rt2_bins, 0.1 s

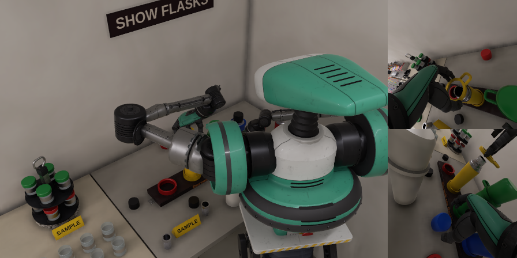R 407 70 90, -1 0 -100, 15 99 0, 78, tips 15 0 124, 23 94 125, 7 93 125, -10 41 65, -22 39 59. L 418 255 233, 0 0 -100, -40 -92 0, 61, tips 15 -9 124, 24 -85 126, 6 -85 125, -10 -43 56, -22 -42 51. Base. Camera -723 358 1116, 80 -8 -60, -13 -99 -3

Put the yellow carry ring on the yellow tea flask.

0 128 128 128 128 128 128 46 128 128 128 128 128 128 128 128 128 128 128 128 128 128 128 128 127 126 128 128 128 131 128 128 128 128 128 128 128 128 128 128 128 128 128 128 128 128 128 128
